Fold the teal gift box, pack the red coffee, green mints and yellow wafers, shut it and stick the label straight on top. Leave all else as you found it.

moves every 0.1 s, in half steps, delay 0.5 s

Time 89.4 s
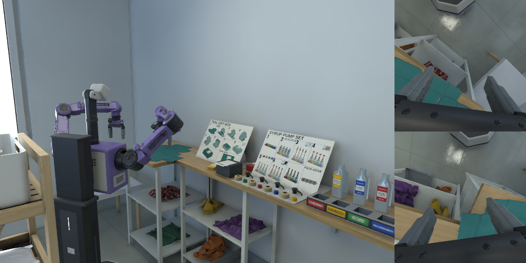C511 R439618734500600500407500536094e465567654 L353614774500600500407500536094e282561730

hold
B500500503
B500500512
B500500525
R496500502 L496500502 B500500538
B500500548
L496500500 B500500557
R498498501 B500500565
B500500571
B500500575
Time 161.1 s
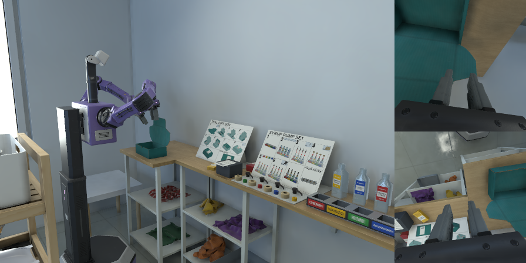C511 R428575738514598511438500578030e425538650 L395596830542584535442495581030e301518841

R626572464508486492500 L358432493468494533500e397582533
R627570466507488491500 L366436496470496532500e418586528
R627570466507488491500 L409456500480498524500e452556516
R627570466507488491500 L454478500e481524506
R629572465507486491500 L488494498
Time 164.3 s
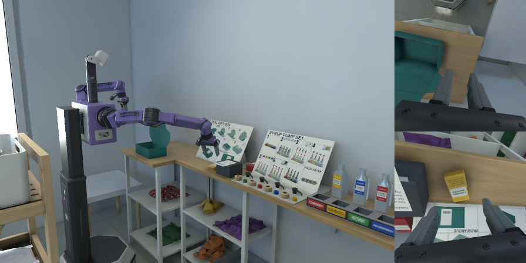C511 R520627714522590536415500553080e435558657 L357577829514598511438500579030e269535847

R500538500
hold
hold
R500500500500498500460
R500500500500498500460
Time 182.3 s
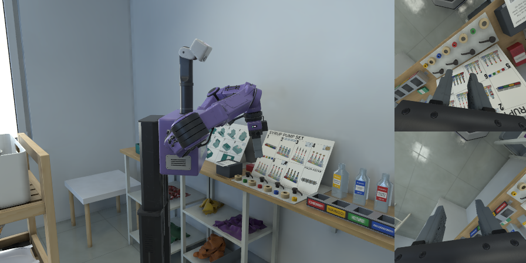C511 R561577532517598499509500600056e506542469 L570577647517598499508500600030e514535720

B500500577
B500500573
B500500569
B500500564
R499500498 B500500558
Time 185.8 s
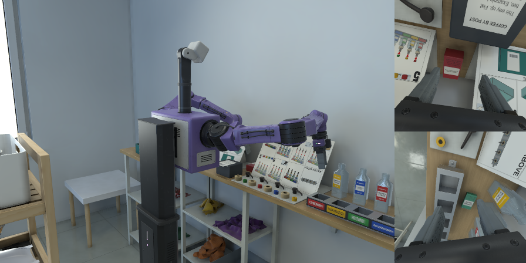C511 R645608583515598489551501586061e586553522 L571621701532591527437499577073e481539715

R509506501
hold
hold
hold
hold
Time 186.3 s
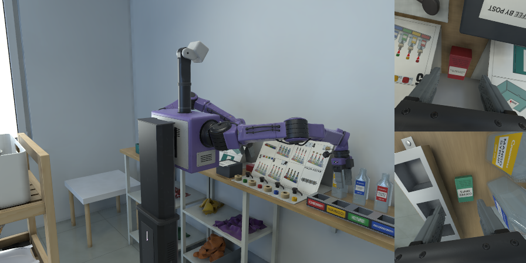C511 R667629575510598482583501556061e594556538 L576624701535589528437500578073e485541714

R502500504 L501500502
R502500504
hold
L498500501
hold
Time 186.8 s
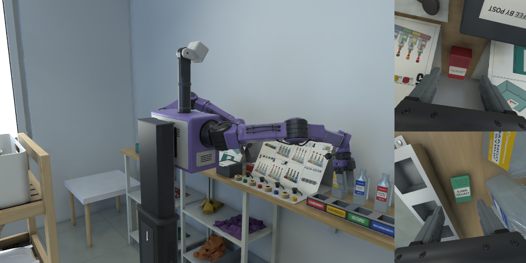C511 R667629575511598483583500555061e594556538 L576624701535589529437500578073e485541714

hold
hold
R502526499501500497497 L511524511
R506552498501502497497 L521550519
R507570497501502497500 L528568525
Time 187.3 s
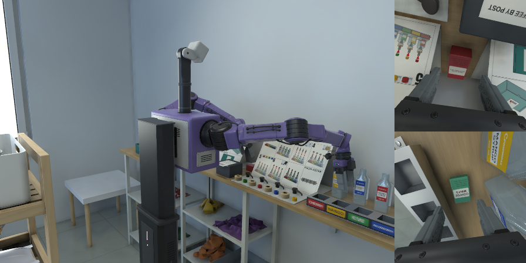C511 R667629576511598483583500555061e594556539 L576624701535589529437500578073e485541714

R510570498501502497500 L529566522e527548497
R506562498 L523558518
R504552498 L517550515
R500544500502500499500 L513542510
R500538500502500499460 L510536509500500500460
R500526500502500499460 L506526504500500500460
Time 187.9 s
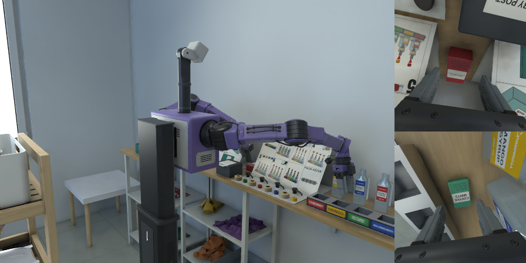C511 R668638575512598483584499555058e595559541 L579633705535589529437500578073e490547713

R500512500502500499460 L503512503500500500460
R500512500500500500490 L501510502500500500490
R500512500500500500490 L501510502500500500490
R500512500500500500490 L501510502500500500490
hold
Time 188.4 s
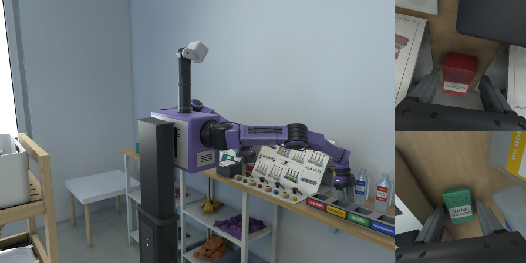C511 R669649575513598484584498554046e596562544 L583643707535589529437500578064e493553713

hold
R500504500 L500504500
R496468502e494490481 L494468496e484482509
R488424503e489474463 L485424489e469458513
R476376504500498500500e480456448 L471376478
R458354505500492500500e477452445 L455354465
R439352511500480500500e472458438 L443348459
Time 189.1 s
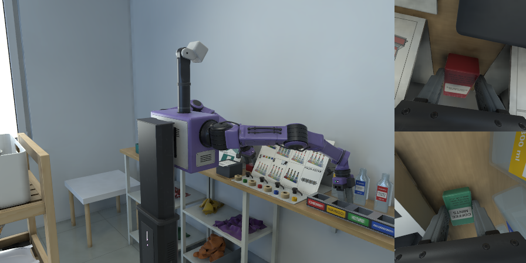C511 R669649575514598484584497554044e596563544 L583643708536589529437500578057e493554712

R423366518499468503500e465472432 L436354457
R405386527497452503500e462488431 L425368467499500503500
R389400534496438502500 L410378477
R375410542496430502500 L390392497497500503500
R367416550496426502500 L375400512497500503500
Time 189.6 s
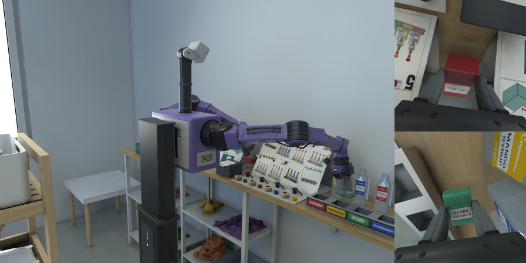C511 R666631576515598485583496556044e593556535 L579626704536589529437500578057e486544714

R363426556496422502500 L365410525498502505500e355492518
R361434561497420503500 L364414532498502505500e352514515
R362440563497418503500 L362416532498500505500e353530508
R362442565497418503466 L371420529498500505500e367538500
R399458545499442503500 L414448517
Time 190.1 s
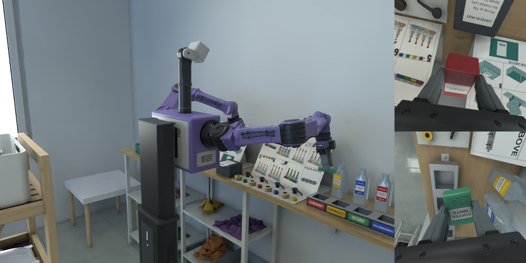C511 R644605582520598490555497583044e584554519 L561596698535589528437500578057e466528716

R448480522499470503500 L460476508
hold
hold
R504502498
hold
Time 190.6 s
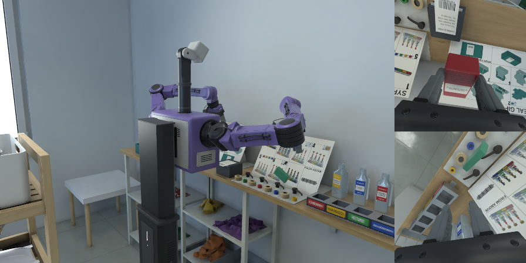C511 R613590596522598502496499600032e581553515 L530577704533591526438501578057e433531718

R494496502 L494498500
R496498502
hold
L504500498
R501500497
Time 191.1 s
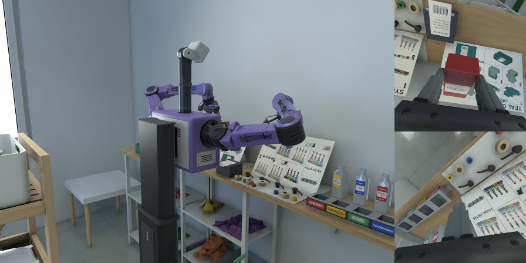C511 R607588599520598504483499599000e581551516 L526574705532591525438500578057e429532718

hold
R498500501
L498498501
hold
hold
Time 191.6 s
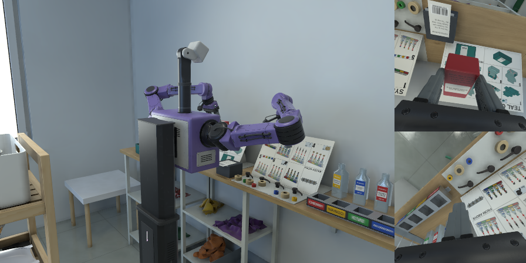C511 R606587599520598504483499599000e581551516 L525574705532591525438500578057e429532718

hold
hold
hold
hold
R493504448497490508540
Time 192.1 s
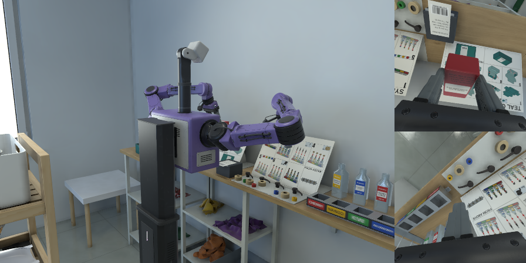C511 R606588599520598504483499599000e581551516 L525574705532591525438500578057e429532718

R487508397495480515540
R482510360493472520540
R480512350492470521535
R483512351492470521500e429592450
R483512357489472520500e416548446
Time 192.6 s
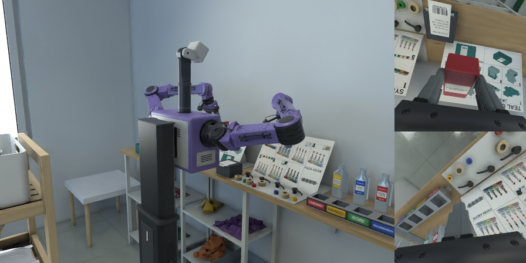C511 R606588599520598504483499599000e581551516 L525574705532591525438500578057e429532718

R484510364489474520500e410502447
R484508370488476518500e406472447
R488506399491482515500
R493502442
hold
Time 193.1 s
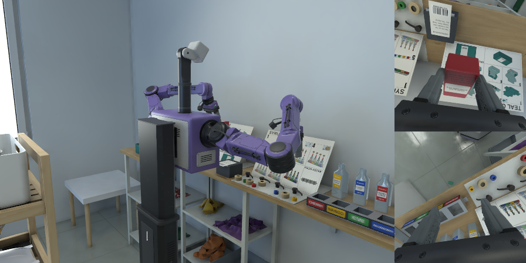C511 R603590571506600503464499593075e568574502 L525573705532591526438500578057e429533718

hold
hold
hold
hold
hold
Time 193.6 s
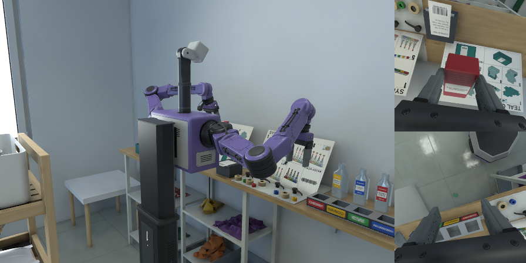C511 R600591545494600498449499586075e551572492 L525573705532591526438500578057e429532718

R498500496500498500500
R498500496
hold
R499500498
hold
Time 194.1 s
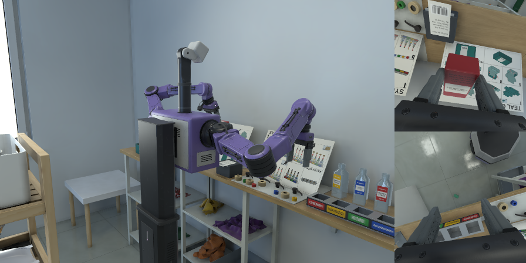C511 R600591545494600497449500586075e551572492 L525574705532591525438500578057e429532718

hold
R491522551501498497483
R484542605504496494500e549518523
R478556642505494491500
R476558649505494491500
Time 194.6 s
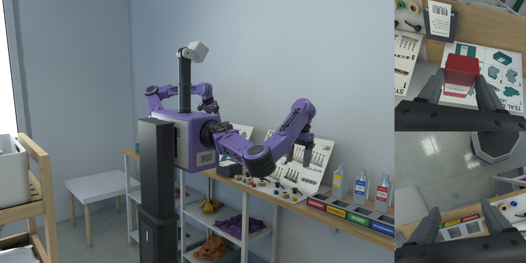C511 R600591545494600497449500586075e550572492 L525574705532591525438500578057e429532718

R474558650508494492500
R474558648508494492500
R475558647509492492500
R474558650509492492500
R474558650509494492500
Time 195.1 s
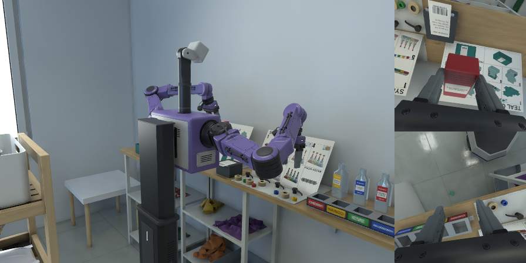C511 R596600566498600498446501584058e561574497 L525574705532591526438500578057e429533718

R474558650509494492500
R474560650509494492500
R474558650509492492500e562466652
R474558650509492492500e549488657
R475556641508494492500e533500651
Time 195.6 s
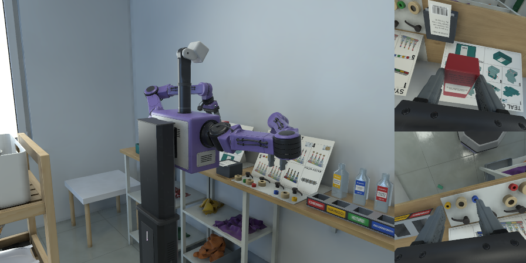C511 R591614600504600502442501582058e582560515 L525574705532591526438500578057e429533718

R479538598507496495500
R488518549
hold
hold
hold
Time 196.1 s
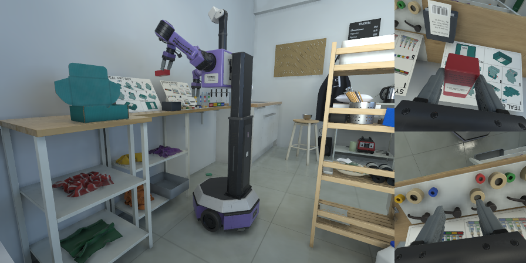C510 R493503720492599507443501418058e574429754 L439451640466591523443500418057e456409544

L500500500
hold
R496500500
hold
R498500500
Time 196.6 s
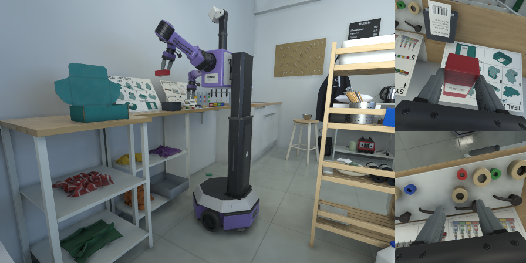C510 R485506716489599508444500417058e561429752 L440451640466591523443500418057e456410544

hold
hold
hold
R498532504
R497564508
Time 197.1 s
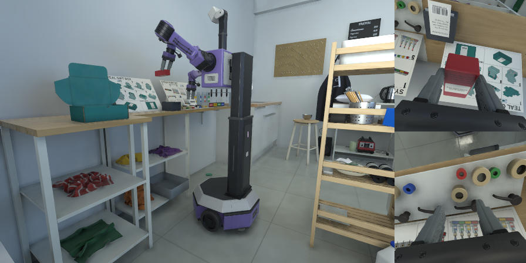C510 R485506716489599508444500417058e561429752 L439451640466591523443500418057e456410544

R497582510e484542502
R495576509e486542501
R496564504
R500550502500500502478
R502530500
R502514500
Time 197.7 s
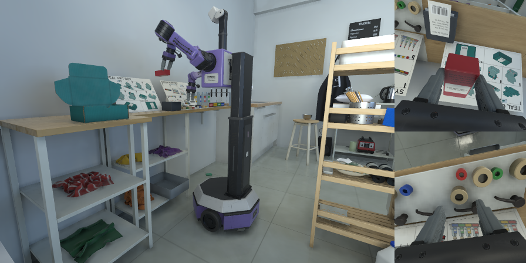C510 R484513717489599508443500418058e558433752 L439451640466591523443500418057e456410544

hold
hold
R502510498498500498494
hold
hold
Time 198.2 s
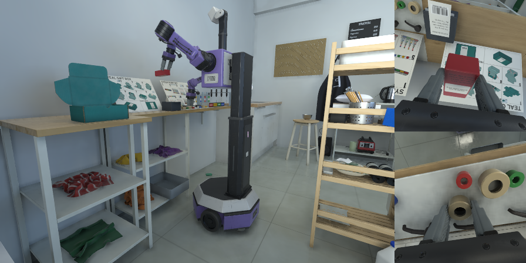C510 R483524718488599508444500417041e557438752 L439451640466591523443500418057e456410544

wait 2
R502508500
R506498501
R515490505
R529486513
R544488520
R555494525e564506514
R559498526
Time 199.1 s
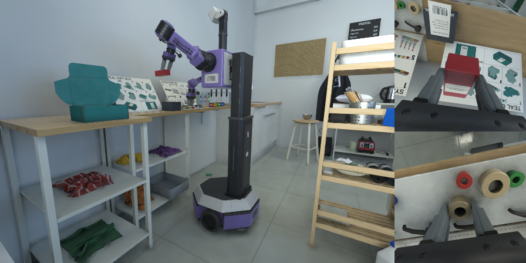C510 R483524718488599508444500417041e557438752 L439451640466591523443500418057e456410544

R557502526
R549506523
R534514517
R517520508
R506518503
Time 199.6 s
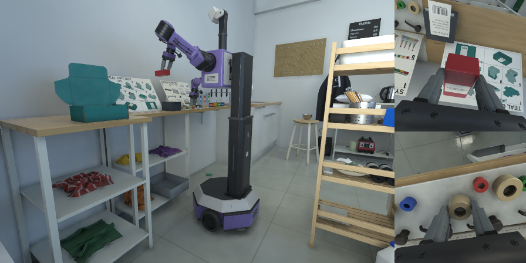C510 R492522721488599507444500417041e565437754 L439451640466591523443500418057e456410544

R502510502500500500511
hold
hold
hold
R500498498
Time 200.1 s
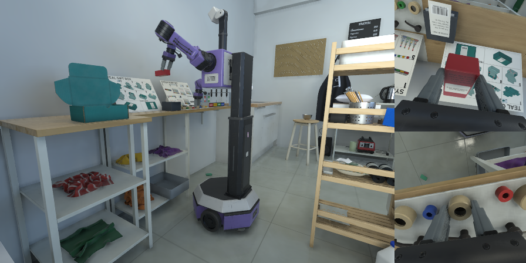C510 R500524725488599508444500417041e576439755 L439451640466591523443500418057e456410544

hold
hold
hold
R500494500
R500468500
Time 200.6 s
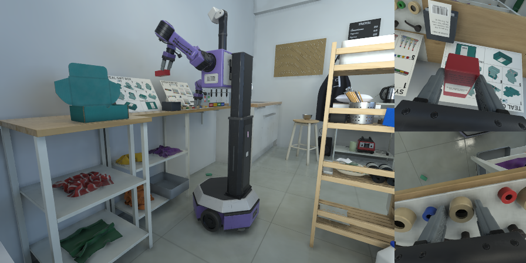C510 R500526726489599507444500417052e576439755 L439451640466591523443500418057e456410544

R500438498500500500513
R494418484
R488414465502500500500e490468497
R479418434502500502500
R470422407
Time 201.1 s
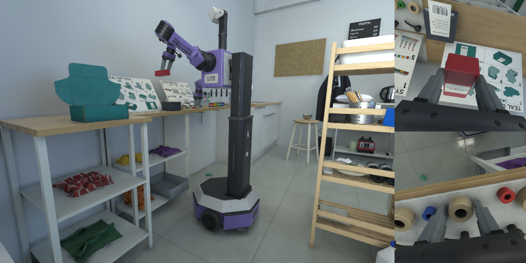C510 R500525725489599507444500417052e576439755 L439451640466591523443500418057e456410544

R465424389502500502500
R462424379502500502500e400436466
R459426377e399436456
R462430383500500502500e406440449
R476452418
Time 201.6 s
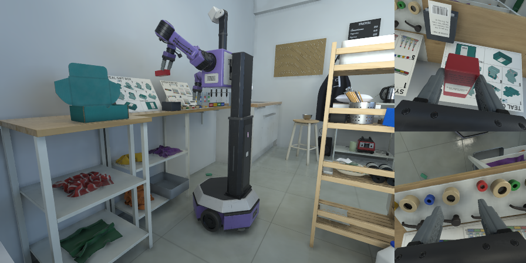C510 R498507718487599508444500417065e576432755 L439451640466591523443500418057e456409544

hold
hold
R500500502
hold
hold
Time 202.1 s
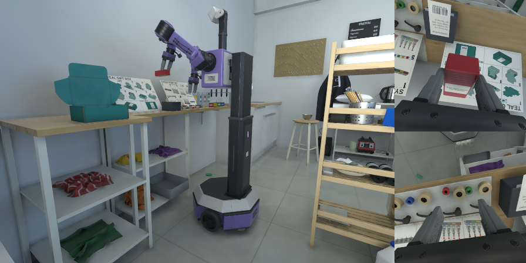C510 R489489690486598510444501417065e551415745 L439451640466591523443500418057e456409544

hold
B500500499
B500500494
B500500487
B500500479
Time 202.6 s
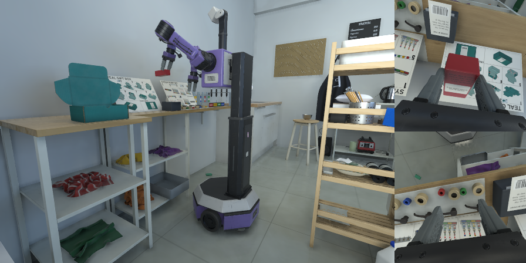C510 R488489689486599510444500417065e550415744 L439451640466591523443500418057e456409544

B500500472
B500500466
B500500460
L502498502 B500500454
R502498502 B500500448
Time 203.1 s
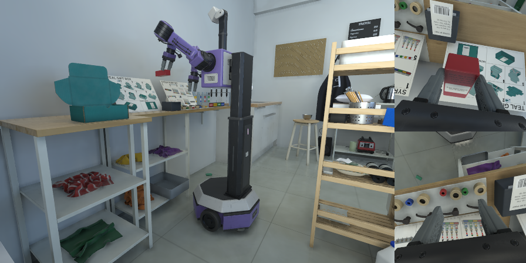C510 R490489690486599510442500419065e552415744 L440451643467591524441500419057e454410546

B500500443
B500500438
R502500500 B500500434
L500500502 B500500429
R502500500500502500500 B500500426
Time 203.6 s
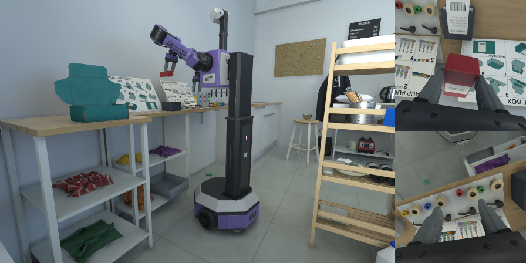C510 R501489699488599512430500428065e569415744 L444451660471591529430500429057e445409561

B500500423
L502498500 B500500420
B500500417
B500500416
B500500415
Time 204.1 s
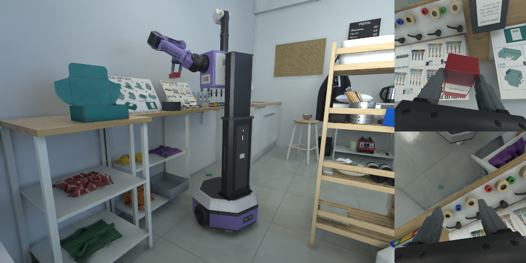C510 R524489712492599515413500450065e604415735 L459451690480591535413500450057e432409597

B500500415
B500500415
B500500416
B500500417
B500500419
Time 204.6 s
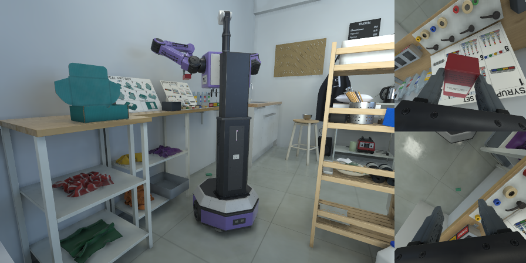C510 R550489718496599516403500477065e631415720 L482451715490591540403500476057e430409628

B500500422
B500500425
B500500428
B500500432
B500500437
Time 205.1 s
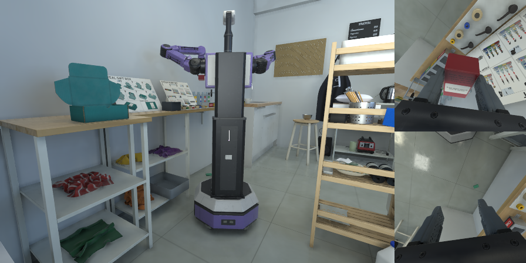C510 R581489716501599517400500508065e658415693 L514451734503591541400500508057e438409668

B500500442
B500500448
R498500500 B500500453
B500500459
B500500465
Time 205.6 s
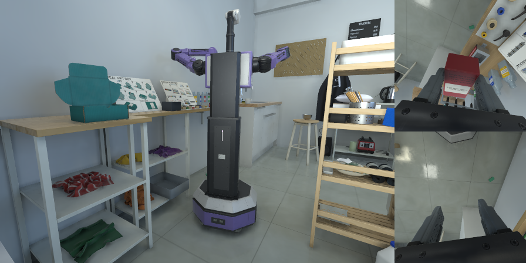C510 R607489705506599516407500537065e675415657 L549451742515591538407500536057e459409704

L498498500 B500500472
B500500479
B500500486
R498500502500498500500 L496500500 B500500492
B502500497
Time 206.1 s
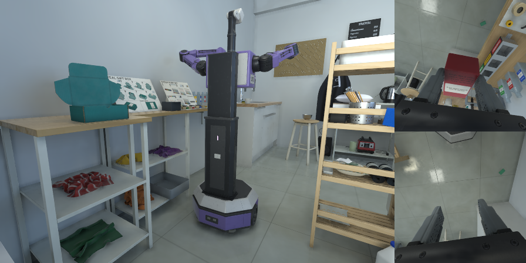C510 R619489696509599515414500551065e679415640 L568451742521591535414500551057e472409718

R498500500 B509500500
B518500501
B528500500
B538500500
R505502506 L505502506 B546500500
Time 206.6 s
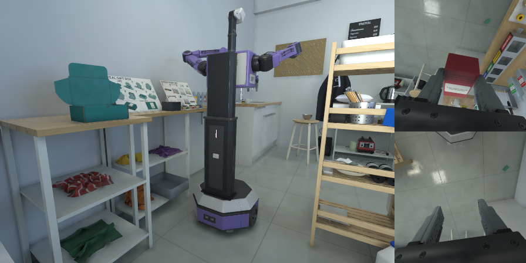C510 R624489693509599514417500556065e680415631 L575451741523591534417500556057e479410724

B553500500
B559500499
B564500499
B567500499
B568500500
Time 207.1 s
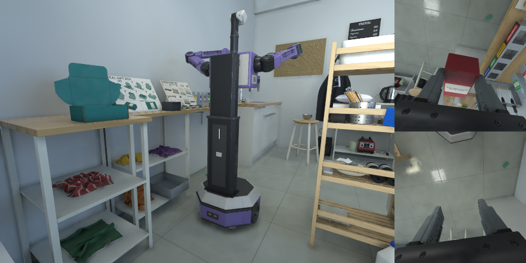C510 R633489706509599514417500556065e689415645 L584451755523591534417500556057e488410738

B569500499
B568500499
B565500499
B561500500
B556500499
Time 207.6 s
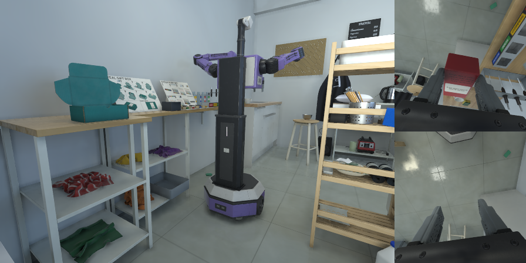C510 R650489732509599514417500556065e704415667 L602451781523591534417500556057e504410760

B550500499
B542500500
B533500500
B524500500
B514500500
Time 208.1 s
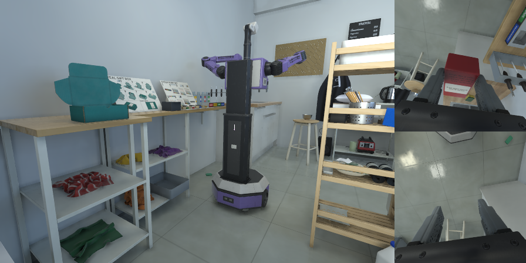C510 R670489761509599514417500556065e724415696 L622451810523591534417500556057e524410790

hold
B501500505
B500500513
B500500522
B499500529
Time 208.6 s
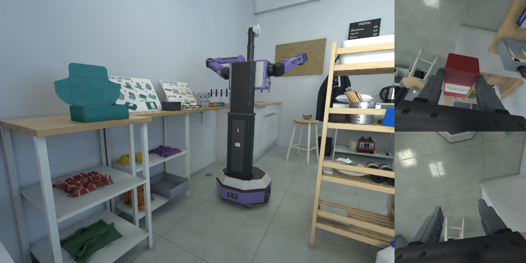C510 R681489777509599514417500556065e736415714 L633451826523591534417500556057e536410808

L498500502 B500500536
R498500500 B500500544
B500500551
B500500557
R498500500 B500500562
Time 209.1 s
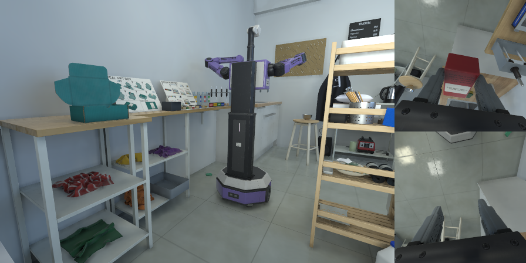C510 R678489779509599515415500552065e737415719 L627451826521591535415500553057e533409806

L498500500 B500500567
B500500571
L498498498 B500500575
B500500579
B500500582
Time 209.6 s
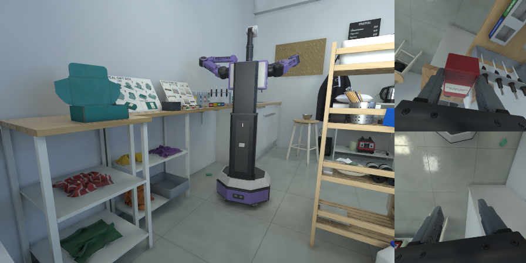C510 R663489790506599516407500536065e733415740 L605451826515591538407500536057e517410790

B500500583
B500500583
B500500584
R500498498 B500500583
B500500582
